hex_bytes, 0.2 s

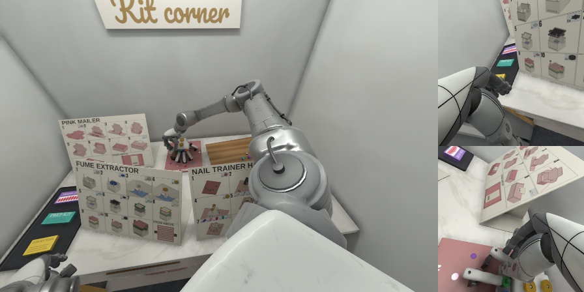R -267 575 629, 0 100 0, -96 0 29, 11, tips 16 36 134, 25 63 135, 7 62 135, -11 47 60. L -411 527 58, 0 100 0, 80 0 -61, 104, tips 9 10 133, 25 -112 135, 6 -113 135, -11 -113 131. Base. Head -53 41. Camera 660, 0 66 75, 100 0 0

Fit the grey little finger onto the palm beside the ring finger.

8498148407DE7EF7C7FFF800800800800800800800800800800800800800800800800800800000800800800800800800800800800800800800800800800800800
